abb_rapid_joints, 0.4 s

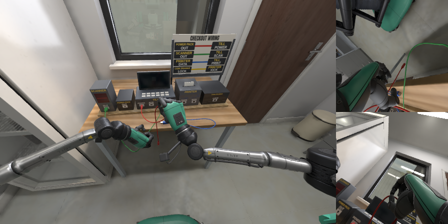R joints 55 49 -83 121 -74 -55 118, 511 -12 992, 87 43 -24, 20 13 97, 0, tips 17 38 107, 19 51 109, 7 45 64, -10 43 56, -22 42 51. L joints 53 51 -64 114 -109 48 51, 494 50 829, 78 -46 -43, 62 44 65, 18, tips 17 -24 107, 17 -70 108, 6 -43 74, -10 -40 66, -21 -39 59. Torso joints 227. Base. Head -6 34. Camera 151 -9 1283, 73 -8 -68, -10 -100 1
T_ROB_R: MoveAbsJ [55.3,49.3,-83.5,121.1,-73.7,-54.7,117.8], vmax, fine, tool0;
T_ROB_R: g_MoveTo 0.0;
T_ROB_R: Set_thumb [17.3,38.3,107.3];
T_ROB_R: Set_index [19.1,51.1,108.6];
T_ROB_R: Set_middle [6.9,45.3,63.6];
T_ROB_R: Set_ring [-10.4,43.2,56.3];
T_ROB_R: Set_little [-21.6,41.5,51.2];
T_ROB_L: MoveAbsJ [52.6,51.3,-64.5,114.1,-108.8,48.4,51.3], vmax, fine, tool0;
T_ROB_L: g_MoveTo 17.6;
T_ROB_L: Set_thumb [16.7,-23.9,106.7];
T_ROB_L: Set_index [16.8,-69.9,108.0];
T_ROB_L: Set_middle [6.1,-43.3,74.3];
T_ROB_L: Set_ring [-9.8,-40.1,65.9];
T_ROB_L: Set_little [-21.2,-38.9,59.4];
Set_torso [226.5];
Set_base [0.0,0.0,0.0];
Set_head [-5.7,34.5];

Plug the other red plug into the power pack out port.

T_ROB_R: MoveAbsJ [55.8,46.6,-83.8,120.9,-75.1,-59.3,116.4], vmax, fine, tool0;
T_ROB_R: Set_thumb [18.3,44.5,104.2];
T_ROB_R: Set_index [20.2,46.0,105.4];
T_ROB_R: Set_middle [6.9,45.4,63.7];
T_ROB_R: Set_ring [-10.6,43.3,56.0];
T_ROB_R: Set_little [-21.1,41.5,51.5];
T_ROB_L: MoveAbsJ [47.3,51.2,-62.3,113.9,-105.5,42.4,61.6], vmax, fine, tool0;
T_ROB_L: g_MoveTo 17.4;
T_ROB_L: Set_thumb [16.6,-23.8,106.7];
T_ROB_L: Set_index [16.8,-69.8,108.1];
T_ROB_L: Set_middle [5.8,-43.2,74.5];
T_ROB_L: Set_ring [-9.8,-40.1,65.5];
T_ROB_L: Set_little [-20.9,-38.9,59.4];
Set_base [0.0,-0.1,0.0];
Set_head [-5.8,34.5];
